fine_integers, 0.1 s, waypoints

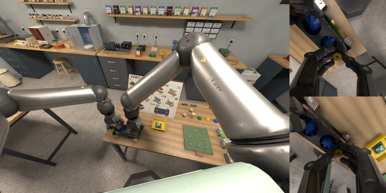R 424 -3 86, 1 -3 -100, 44 -90 3, 19, tips 0 -17 144, 23 13 145, 0 20 147, -23 13 144. L 474 123 86, 2 -4 -100, -44 90 -4, 21, tips 0 19 144, 23 -15 146, 0 -20 147, -23 -15 146. Base. Head -10 46. Camera 135 -12 703, 68 -12 -72, -17 -98 0
42436,-311,8608,30336,6984,66,1886,0,-1700,14383,2303,1343,14473,0,1956,14722,-2303,1256,14440,47439,12310,8572,-7028,30545,-600,2123,0,1932,14428,2303,-1536,14588,0,-1962,14693,-2303,-1464,14603,0,0,0,-1743,8040

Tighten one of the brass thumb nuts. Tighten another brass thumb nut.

42461,-357,8657,30977,-2427,11,458,0,-400,13883,2303,909,14345,0,608,14322,-2303,820,14366,47527,12336,8554,2350,31365,-635,477,0,1032,14128,2303,-1136,14488,0,-1162,14493,-2303,-1064,14503,-2,-10,0,-1682,8026
